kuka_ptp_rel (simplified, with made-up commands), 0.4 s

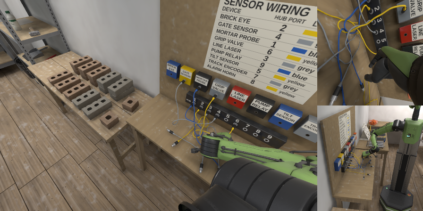R joints -38 57 124 -102 74, 209 -493 918, -45 -36 -82, 57 -82 5, 15, tips 15 26 124, 15 68 126, 7 43 74, -10 40 66. Torso joints 798. Base. Head -34 46. Camera 117 -46 1555, 58 -39 -72, -56 -83 0

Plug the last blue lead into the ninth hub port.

PTP_REL {A1 1.47, A2 -4.66, A3 -9.66, A4 -4.45, A5 0.64}
GRIP(14.8)
